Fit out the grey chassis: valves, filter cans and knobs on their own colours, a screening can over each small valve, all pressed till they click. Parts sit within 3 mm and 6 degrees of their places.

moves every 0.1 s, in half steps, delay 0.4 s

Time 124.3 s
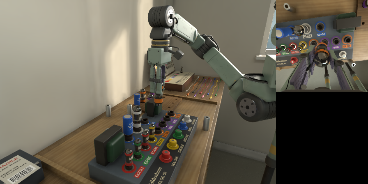C519 R518554404500600501558499581032e578520466

R499522502
R499508502
hold
hold
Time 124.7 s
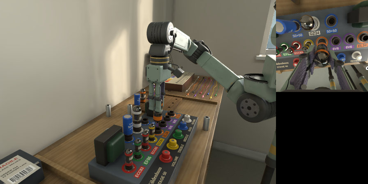C519 R517567395500600500558500581032e569527465

R500506500
R503512499
R503514499
R500514500
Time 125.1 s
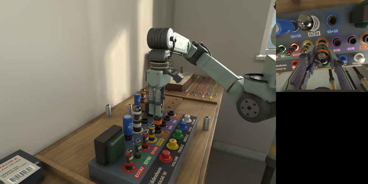C519 R517569395500600500558500581032e569528466

R500514500
R500514500
R500516500
R500516500
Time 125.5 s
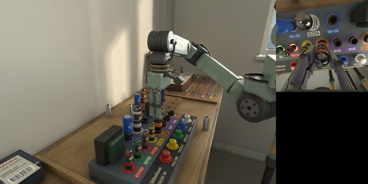C519 R517572395500600500558500581032e569529467

R500520500
R500526500
R500526500
R500526500
